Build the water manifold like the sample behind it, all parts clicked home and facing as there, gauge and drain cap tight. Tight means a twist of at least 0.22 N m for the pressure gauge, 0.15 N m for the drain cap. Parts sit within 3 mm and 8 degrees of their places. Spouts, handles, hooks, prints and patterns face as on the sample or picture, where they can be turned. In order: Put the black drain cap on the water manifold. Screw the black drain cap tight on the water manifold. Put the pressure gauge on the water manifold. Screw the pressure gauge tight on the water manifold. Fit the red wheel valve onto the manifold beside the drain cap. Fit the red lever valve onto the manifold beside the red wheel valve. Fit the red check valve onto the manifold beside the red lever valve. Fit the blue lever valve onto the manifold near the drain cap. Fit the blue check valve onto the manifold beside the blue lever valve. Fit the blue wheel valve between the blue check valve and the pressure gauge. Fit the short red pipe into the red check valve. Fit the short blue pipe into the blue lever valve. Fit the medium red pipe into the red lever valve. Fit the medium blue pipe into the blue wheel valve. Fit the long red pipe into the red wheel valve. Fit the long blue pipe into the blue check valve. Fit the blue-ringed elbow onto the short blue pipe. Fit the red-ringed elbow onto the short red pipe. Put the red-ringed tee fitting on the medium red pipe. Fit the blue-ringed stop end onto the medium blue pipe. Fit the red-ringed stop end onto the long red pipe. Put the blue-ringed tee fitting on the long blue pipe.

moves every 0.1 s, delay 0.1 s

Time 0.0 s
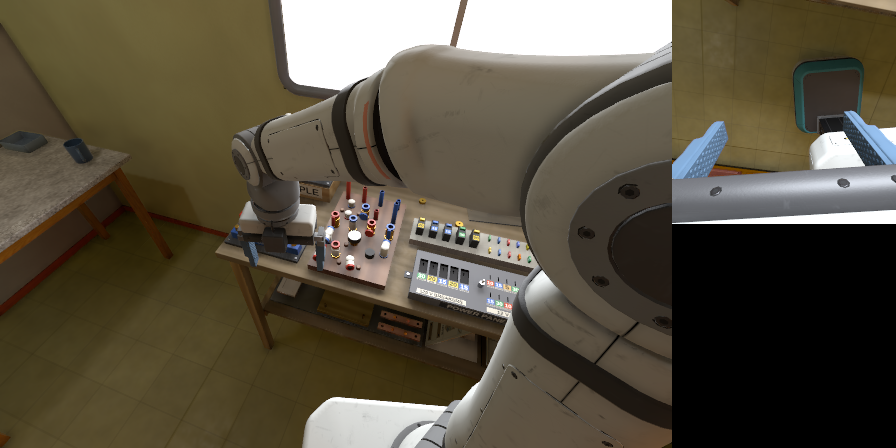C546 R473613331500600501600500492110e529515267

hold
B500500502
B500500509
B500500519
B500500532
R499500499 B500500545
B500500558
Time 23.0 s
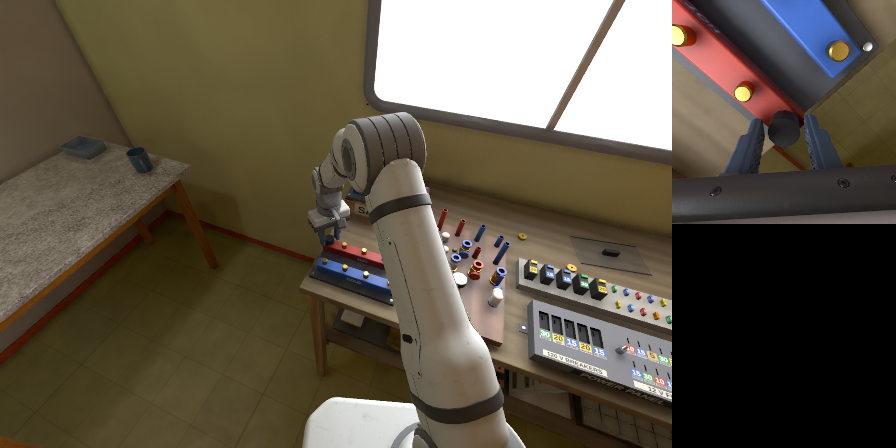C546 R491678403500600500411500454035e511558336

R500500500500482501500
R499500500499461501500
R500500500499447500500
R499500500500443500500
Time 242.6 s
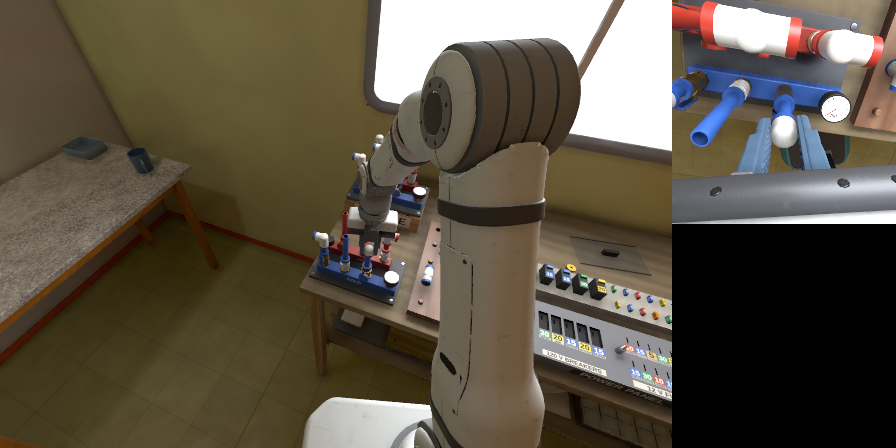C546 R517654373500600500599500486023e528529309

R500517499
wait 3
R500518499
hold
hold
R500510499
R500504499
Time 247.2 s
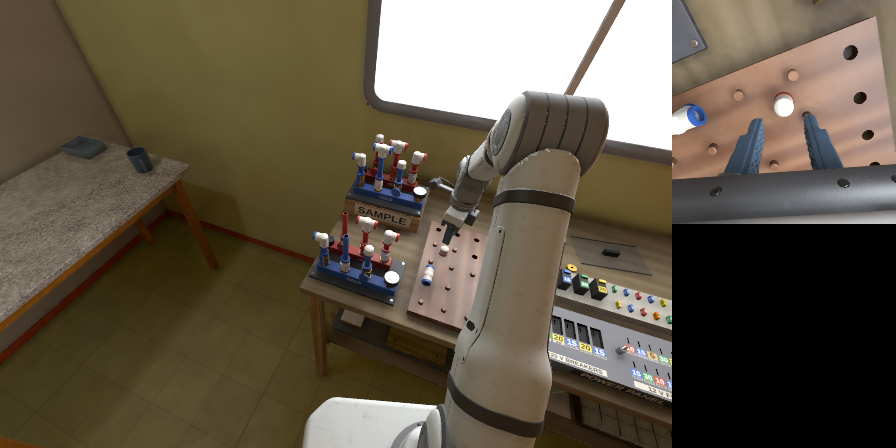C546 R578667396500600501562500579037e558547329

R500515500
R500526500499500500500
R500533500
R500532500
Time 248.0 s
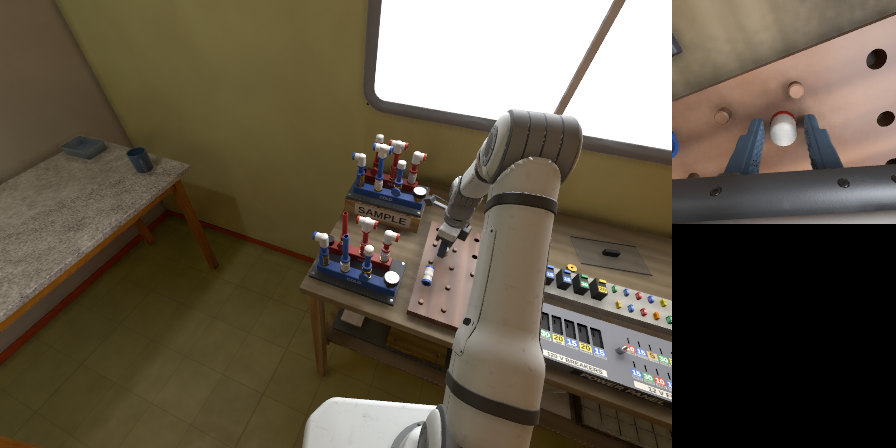C546 R578683396500600500562500579037e560556336

R500499500500500500463
R500500500
hold
hold
hold
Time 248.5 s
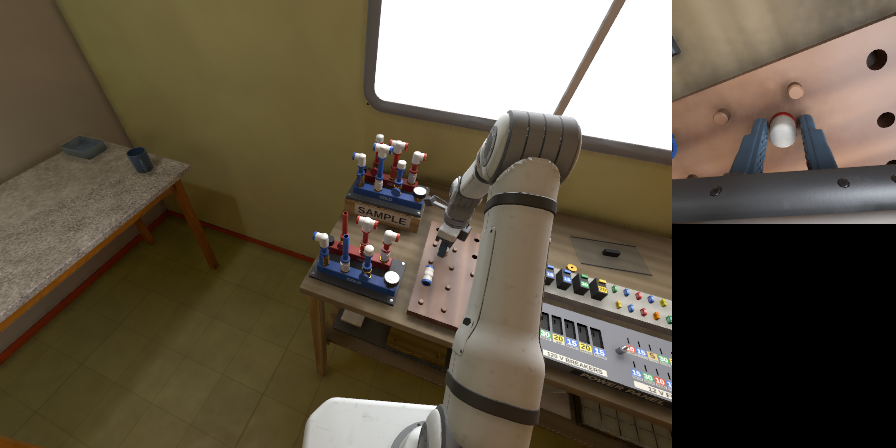C546 R578683396500600500562500579026e560556336

hold
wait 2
R500491499
R498481500
R491468500500503500500
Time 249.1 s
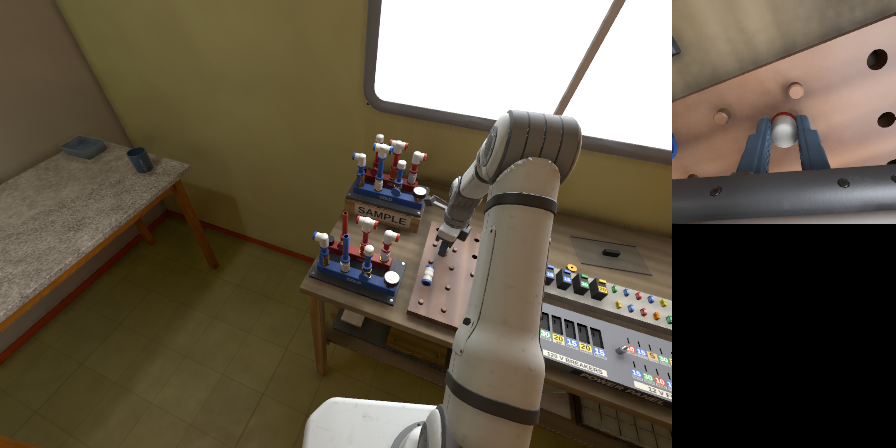C546 R578683396500600500562500579023e560556335

R481461501500507500500
R469459501500509500500
R460462501500509500500
R455467501500509500500
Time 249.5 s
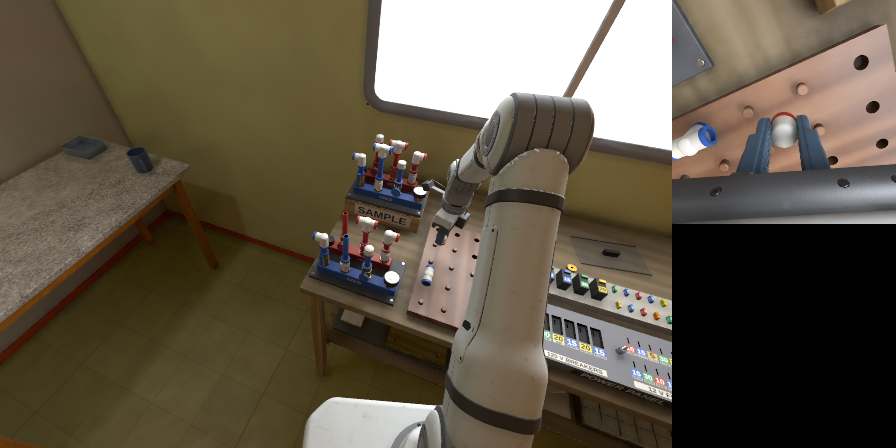C546 R571668397500600500568500574023e554547330

R453469502500509500500
R452471502500509500500
R451471502500509500500
R450472502500509500500
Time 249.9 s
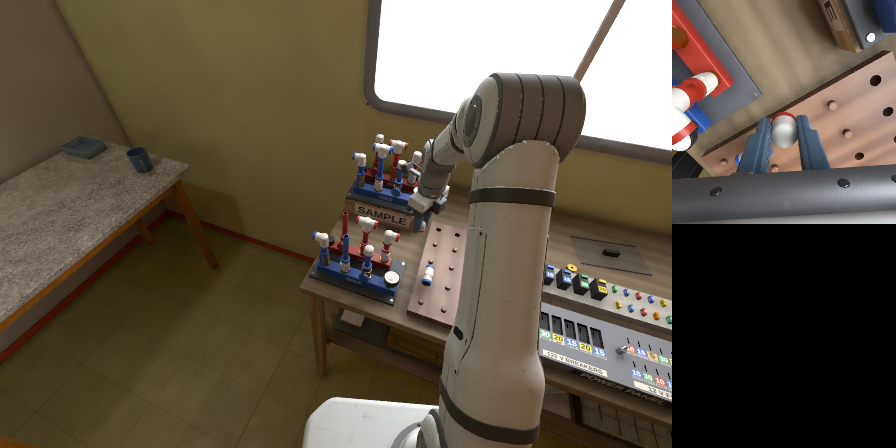C546 R553655397501600500576499565023e544540324

R450472502500509501500
R451473501500509501500
R451474502499509500500
R449476502500509500500
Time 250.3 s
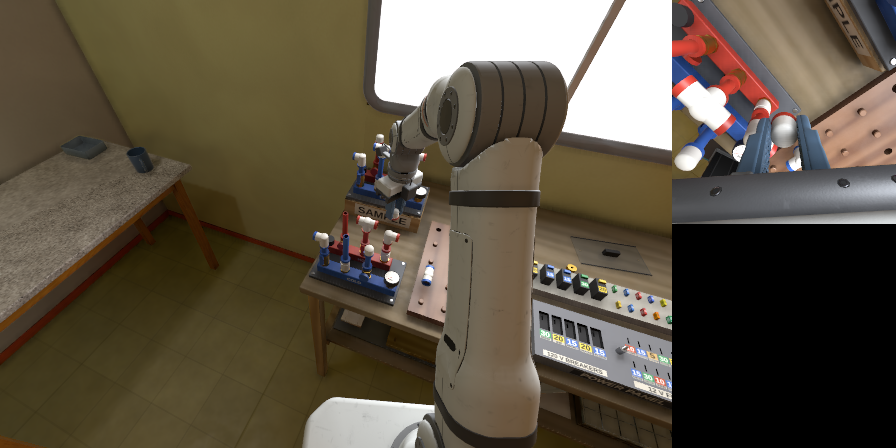C546 R533644398500600500584500554023e535536319

R448479502500509500500
R448487502500509501500
R450496502500508501500
R464510501500506500500
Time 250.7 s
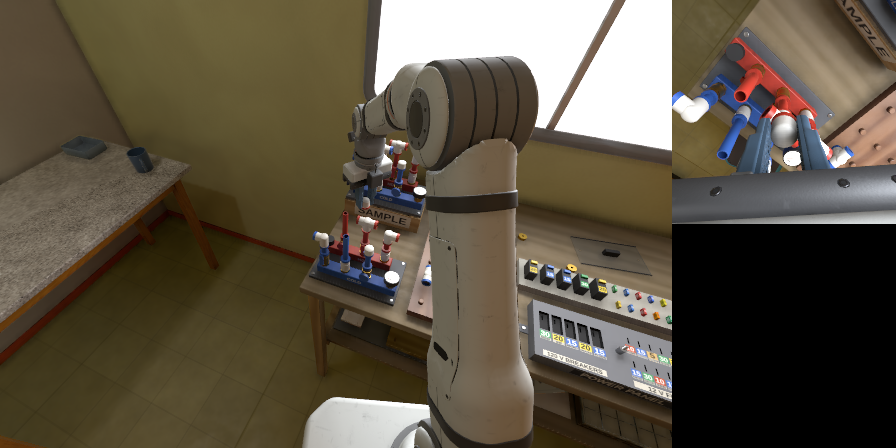C546 R512636399500600500590499543023e526535317

R481517501500504500500
R495514500
hold
hold
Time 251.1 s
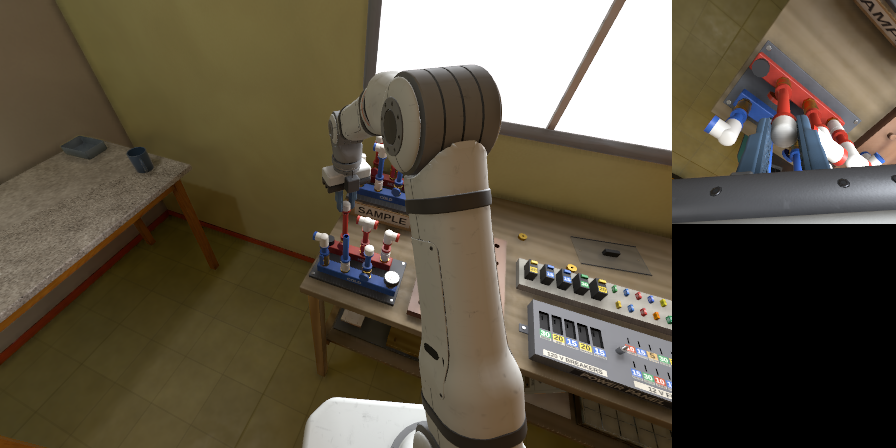C546 R502641399500600500593500537023e521537320

hold
hold
R500502499
R500505498
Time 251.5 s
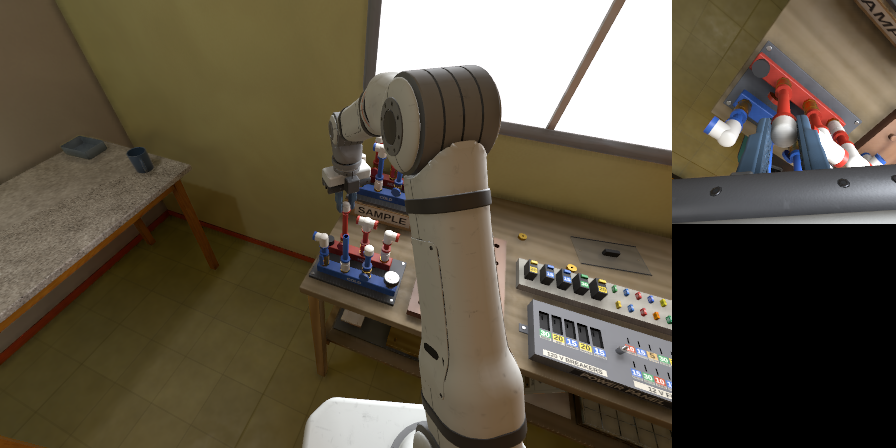C546 R502641399500600500593500538023e521537319

R500507498
R500507500
R500507500
R500507500
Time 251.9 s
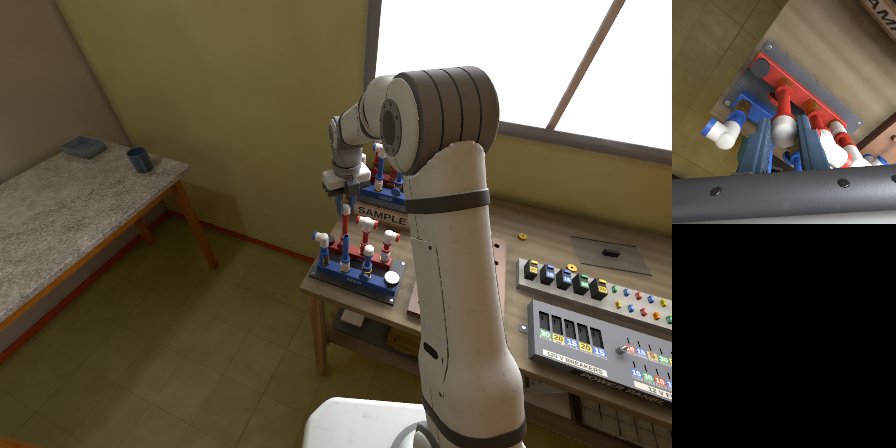C546 R502643398500600500593500538023e521538320

R500507500
R500508500
R500508499
R500507499
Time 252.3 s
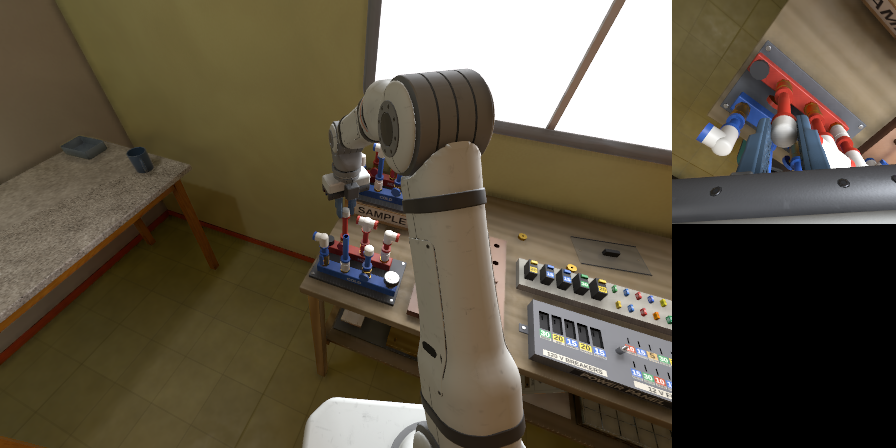C546 R502646399500600500593500538023e521539321

R500507500
R500510500
R500513500
R501515499
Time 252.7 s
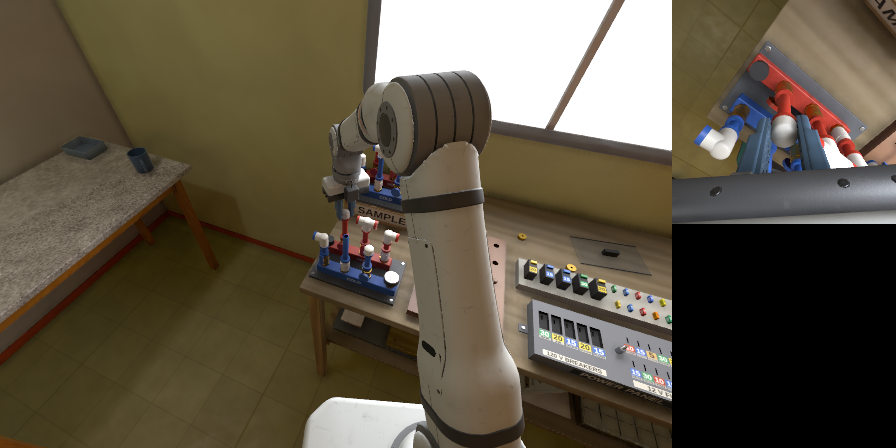C546 R502647399500600500593500538023e520539323

R500517499
R500519499
R500520500
hold
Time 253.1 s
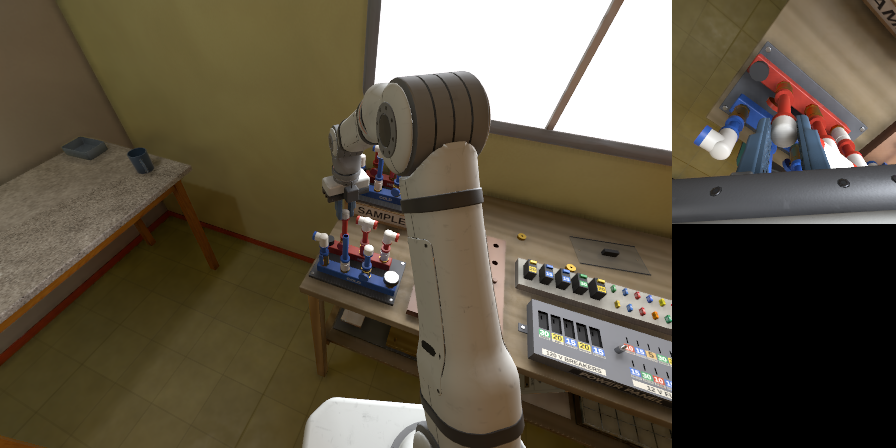C546 R502648400500600501593500538023e520540323

hold
R500521499
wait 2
R500512499
R500505499
R500501499
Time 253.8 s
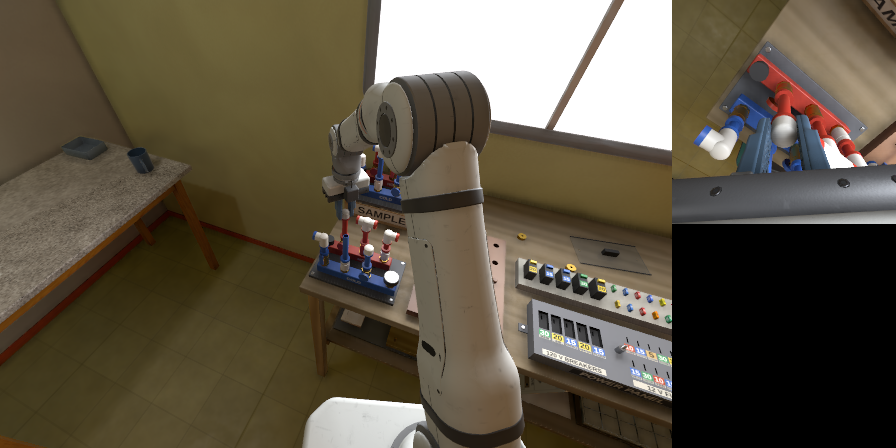C546 R502647399500600501593500538023e520539323

R500498499
hold
hold
R500497499499500500510
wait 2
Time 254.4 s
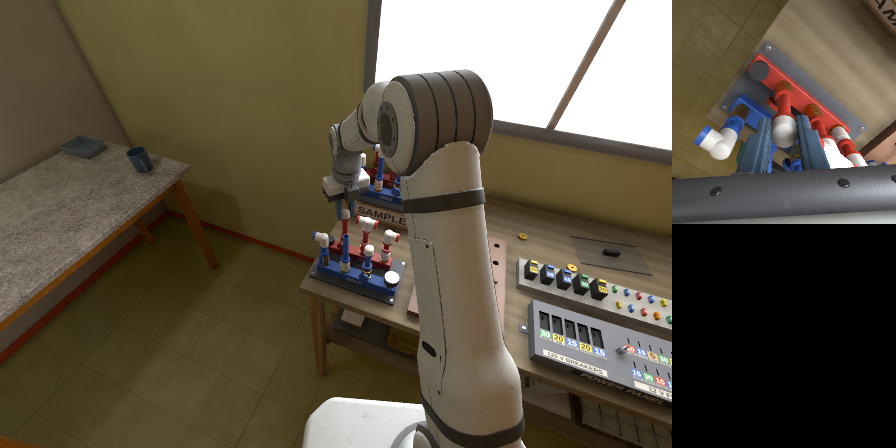C546 R502647398500600500593500538023e521539321

hold
R501499500500501500504
R501490500
R504479498500503500500
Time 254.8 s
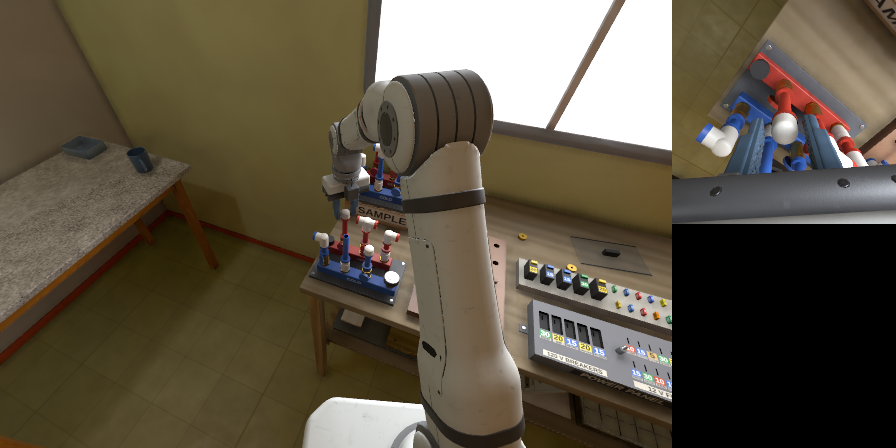C546 R502646398500600500593500537037e521539321

R518474491500508500500
R534479483500514500500
R547492477500516500500
R551505474500517500500
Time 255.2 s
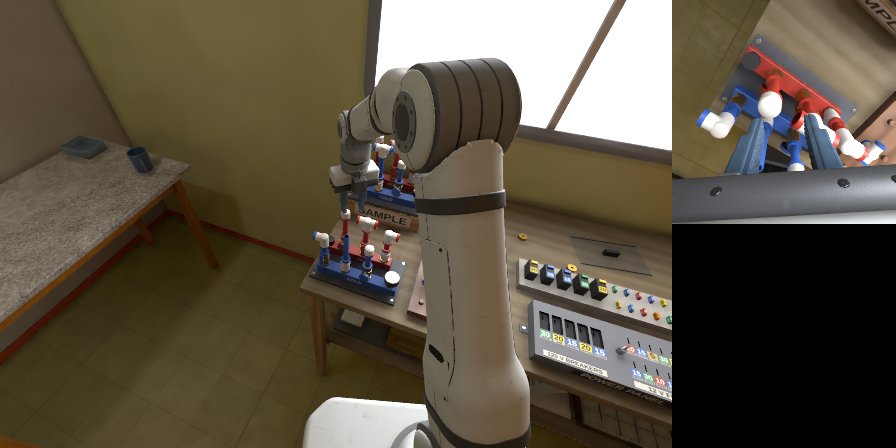C546 R509638395500600500596500527037e525534315

R552514474500517500500
R553515474500517500500
R553516474500517499500
R552518475499517499500
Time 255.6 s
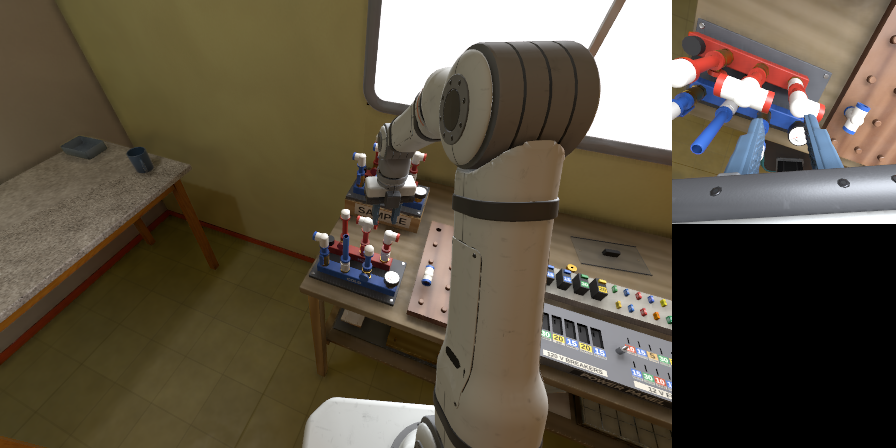C546 R529642385499600500600501504037e534529309

R549523476499517499500
R547528477500517500500
R541536479500517500500
R534541483500516499500
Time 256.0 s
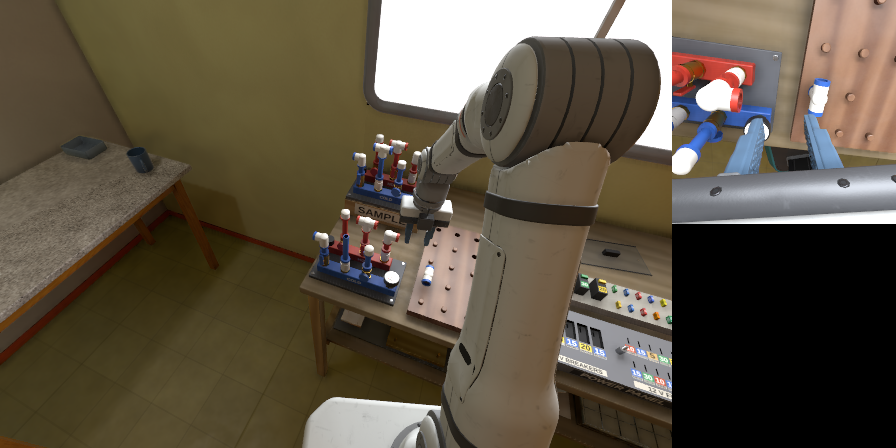C546 R550651375500600500598500480037e542528308

R521540490500512499500
R510532495500508499500
R503518498500505500500
hold
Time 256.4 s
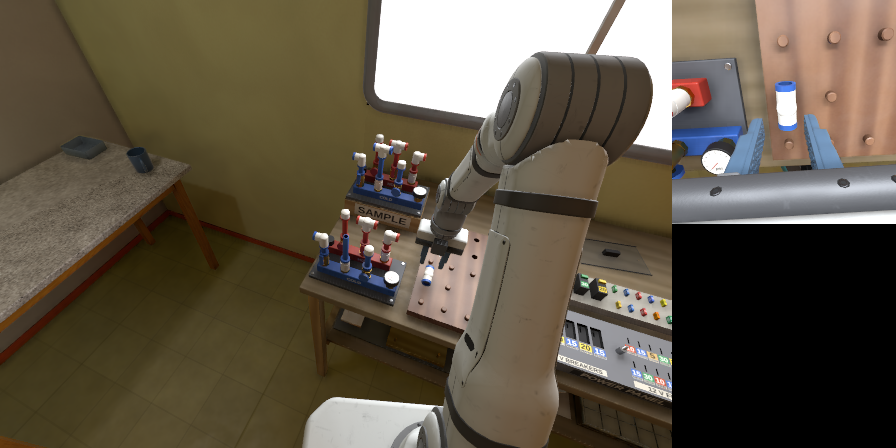C546 R559666371500600500593500463037e548533315

hold
hold
R500507500
R501517500
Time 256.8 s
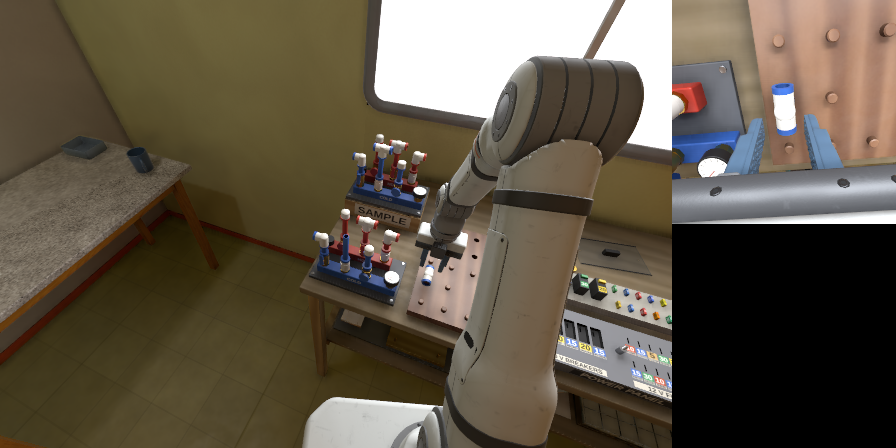C546 R560667371500600500592500461037e549534316

R501528500
R501533500
R500530499
R500522500
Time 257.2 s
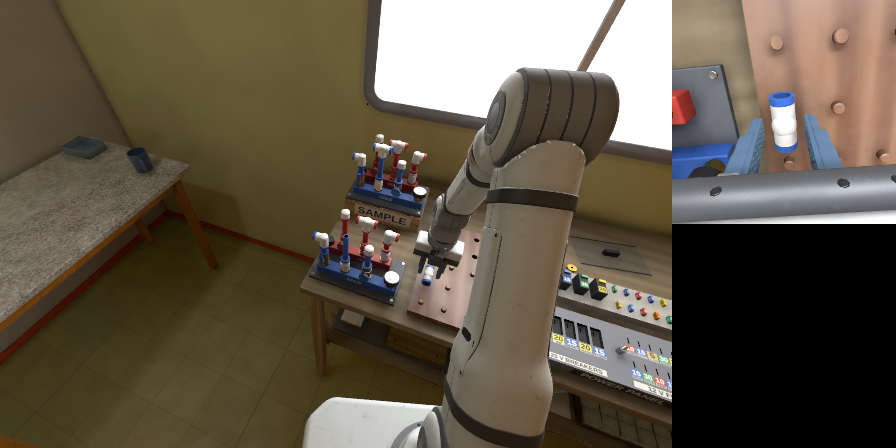C546 R560677371500600500592500461037e550539322

R500511500
hold
hold
R500499499500500500463
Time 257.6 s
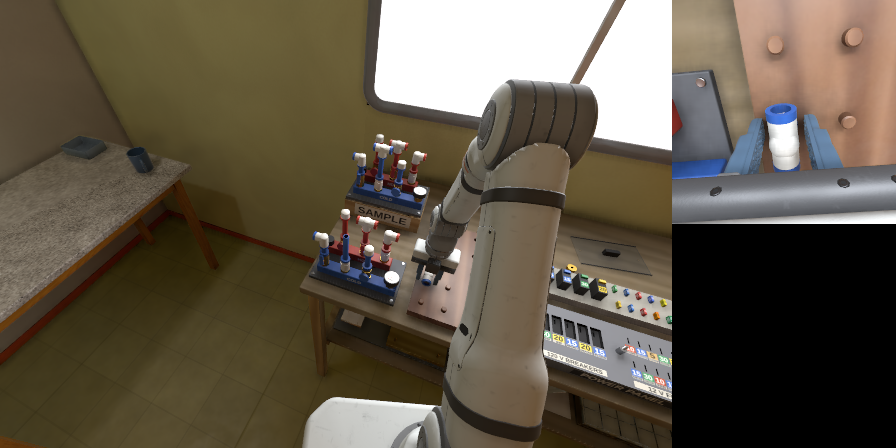C546 R560683371500600500592500461037e551543326

R500500500
hold
hold
hold
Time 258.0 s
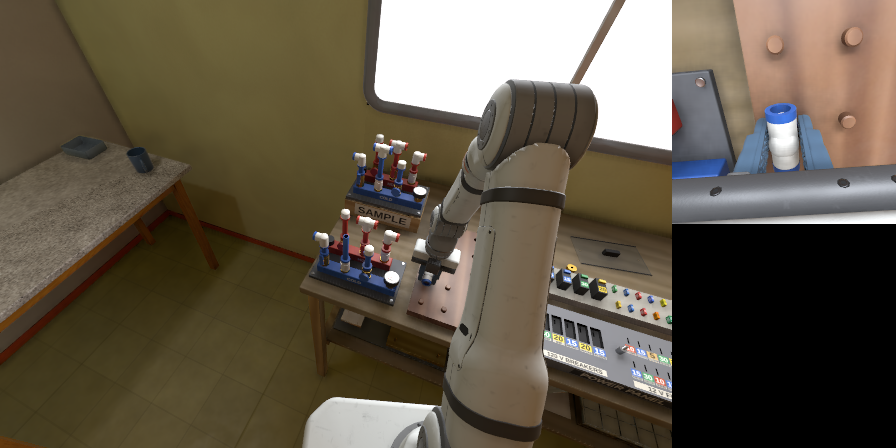C546 R560683371500600500592500461024e551543326

hold
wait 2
R500491500
R499481500500498500500
R497467500500489500500
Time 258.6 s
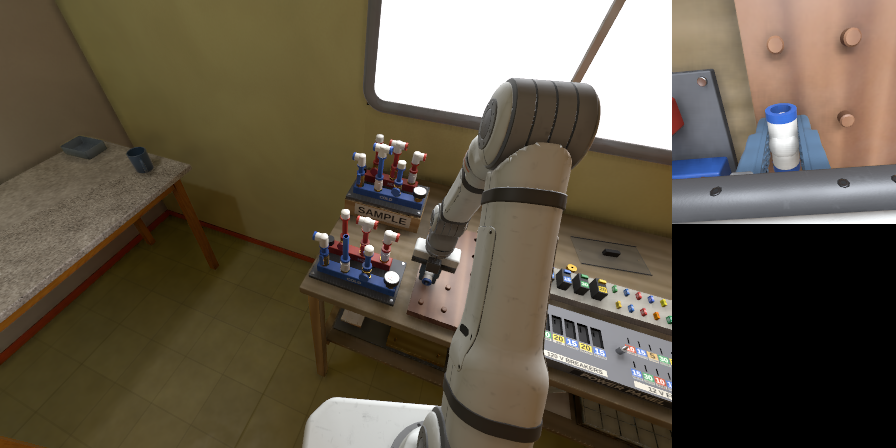C546 R560681371500600500592500461023e551543325

R493458500500479500500
R486453502500472500500
R478453502500469500500
R469457504500469500500
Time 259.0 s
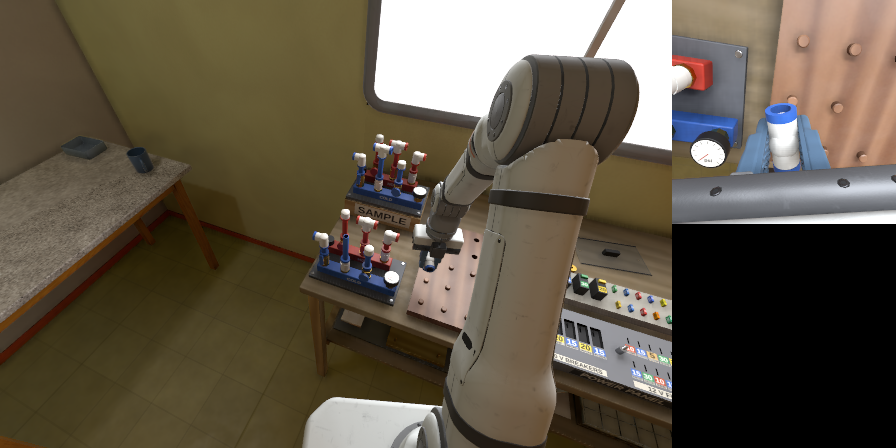C546 R556665371500600500600500490023e547534316

R462462505500469500500
R457468506500469500500
R454473506499468501500
R451477506499469501500
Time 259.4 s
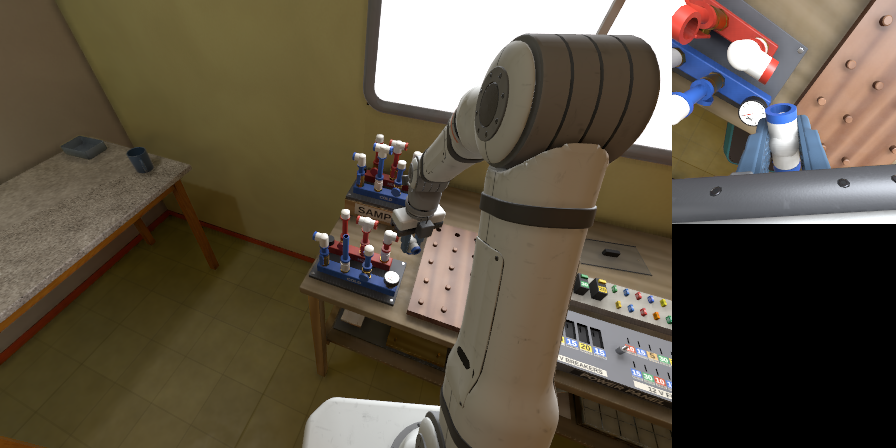C546 R541650373501600500594499533023e539527306

R450479507500469501500
R449481506500469500500
R449482506500469500500
R449485506500469501500
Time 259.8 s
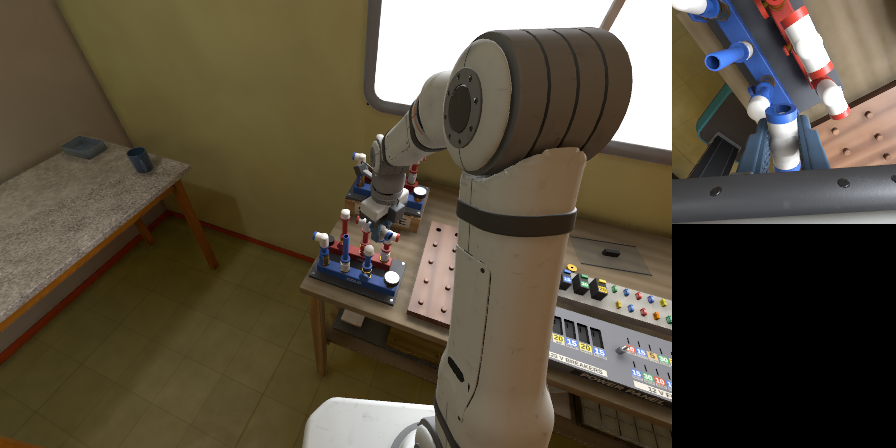C546 R520641375501600500571500570023e531525303

R451490506500471501500
R464500505500478501500
R478509503500486500500
R492510501
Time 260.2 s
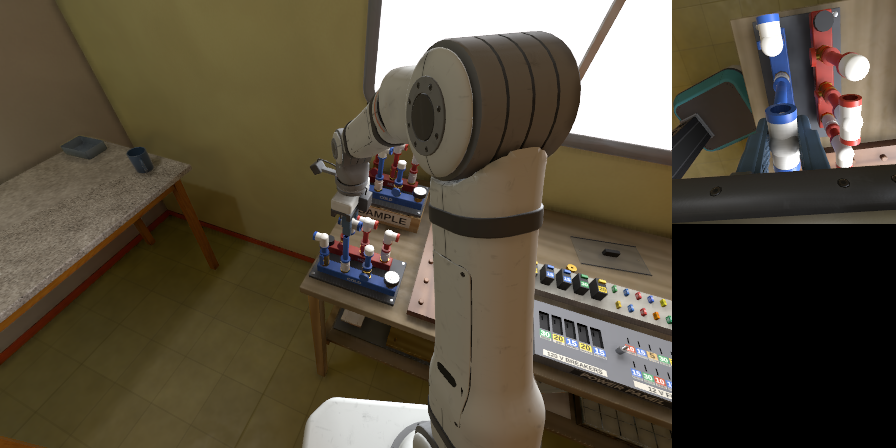C546 R503639377500600500542500591023e524526304

R497504501500498501500
R500500500
hold
hold
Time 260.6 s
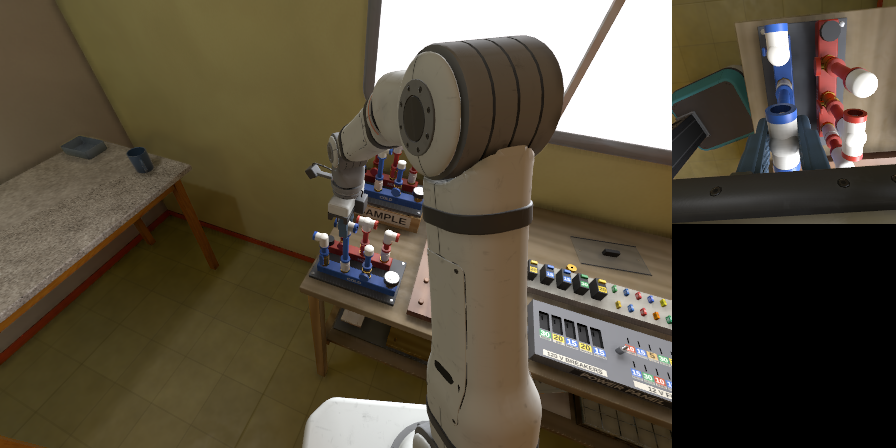C546 R502641378500600500538500592023e523528305

R501502499
R501504499
R501507499
R500508499
R500508500
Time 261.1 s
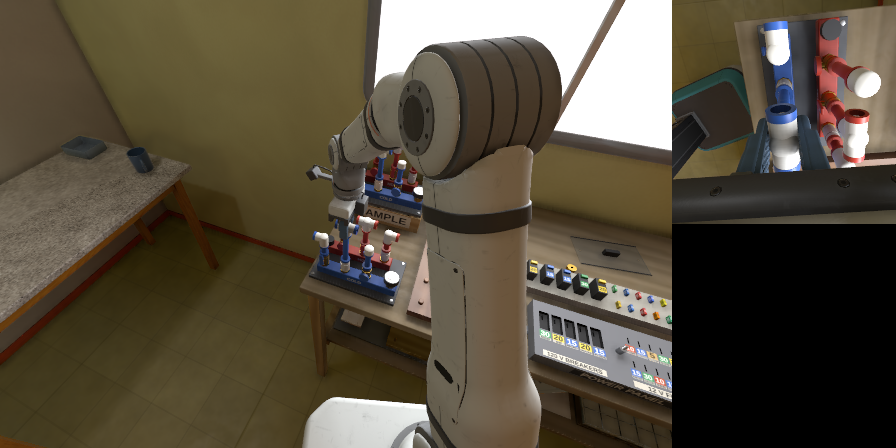C546 R502642378500600500539500592023e523528306

R500507500
R500507500
R500507499
R500507500
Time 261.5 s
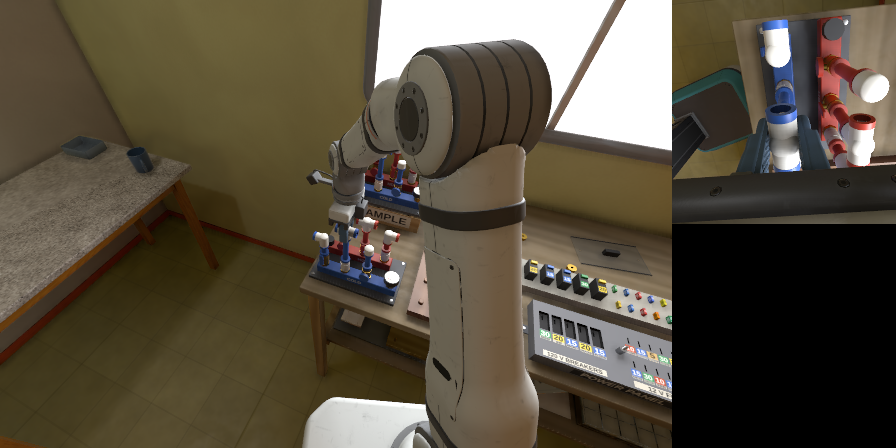C546 R502645377500600500539500592023e522529307

R500507500
R500507500
R500510500500500500500
R500513500
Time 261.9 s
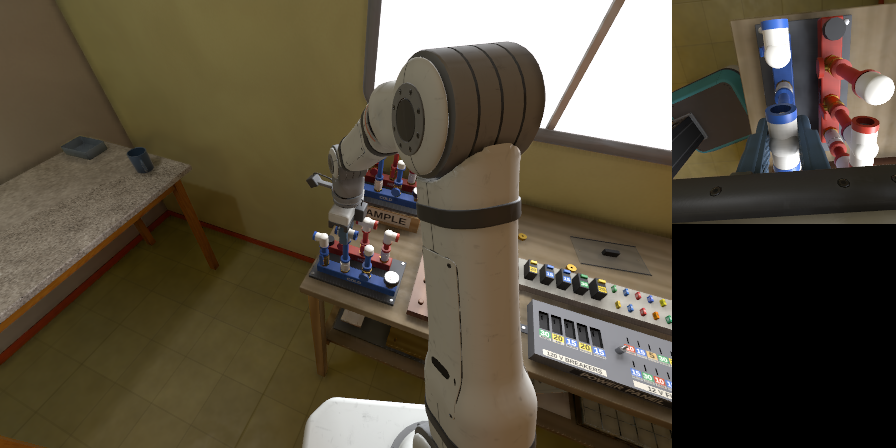C546 R502647378500600500539500592023e522529309

R500515500
R500516500
R500517500
R500518500
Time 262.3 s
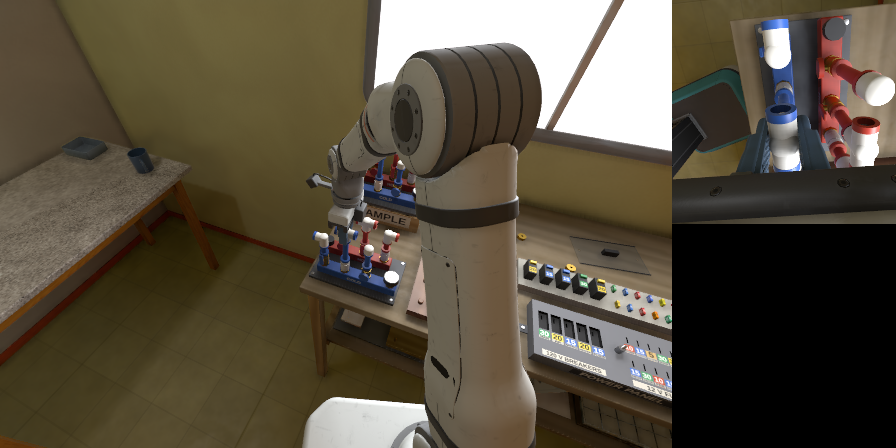C546 R502647378500600501539499592023e521530310

R500519500
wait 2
R500511500
R500504500
R500501500
R501498500
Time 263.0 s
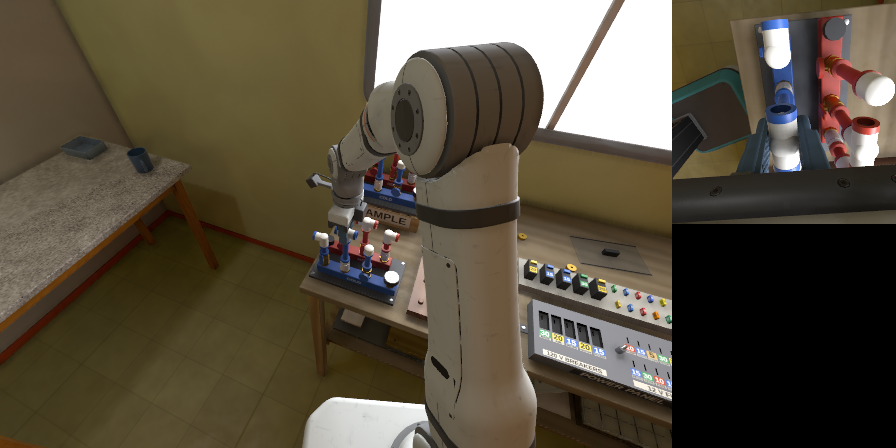C546 R502647378500600500539500592023e522529308

hold
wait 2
R500499500
hold
hold
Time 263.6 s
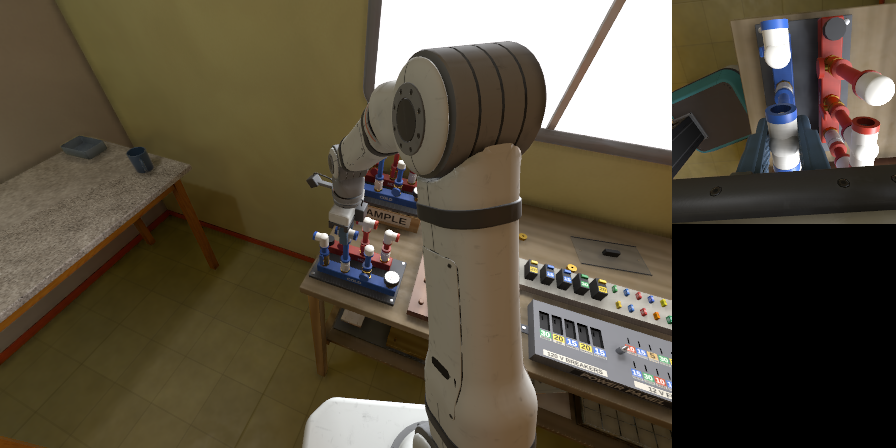C546 R502647377500600500539500592023e522529308

hold
R501500500500500500510
hold
hold
R500500499
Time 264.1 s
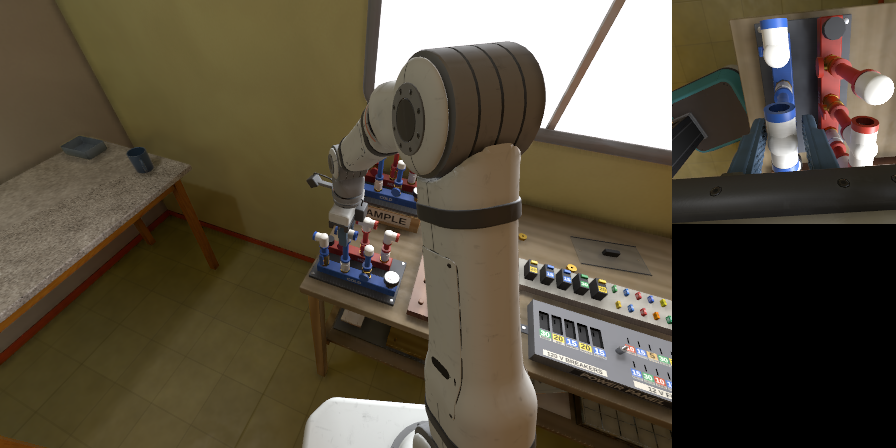C546 R502647378500600500538500592033e522529308

R499496499
R499485499
R503473499500502500537
R512462495500506500500
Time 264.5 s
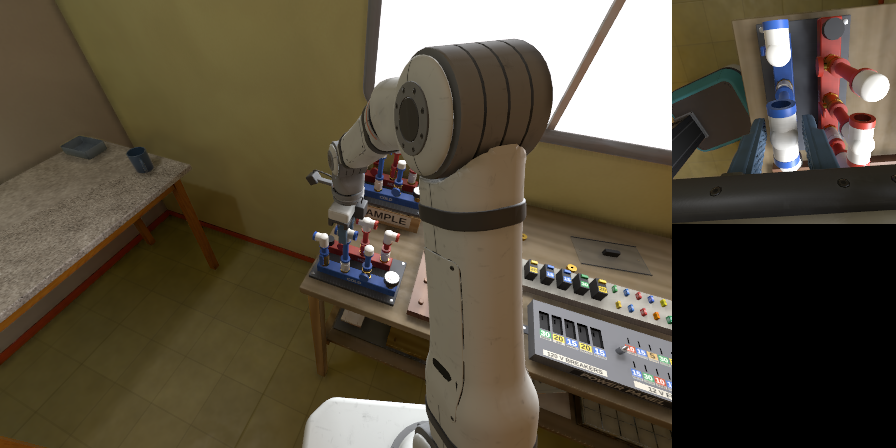C546 R502643377500600500539500592033e522529307

R524461490500510500500
R537469484500512500500
R547481481500514500500
R552489479500514500500
